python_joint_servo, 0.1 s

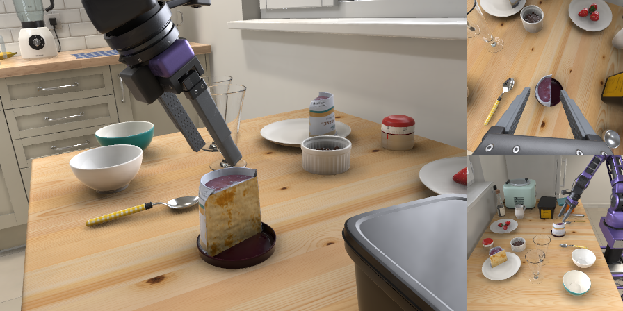R joints -92 -48 -76 146 -78 45 -126, 381 14 135, 44 12 -89, 26 -97 0, 62. Torso joints 63. Camera 224 -433 293, 36 87 -34, 91 -40 -7
arm.servo_j([-1.608, -0.843, -1.318, 2.545, -1.361, 0.784, -2.197])
arm.gripper.move(0.062)
torso.move(0.063)

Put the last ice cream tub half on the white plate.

arm.servo_j([-1.684, -0.819, -1.450, 2.560, -1.477, 0.717, -2.119])
arm.gripper.move(0.056)
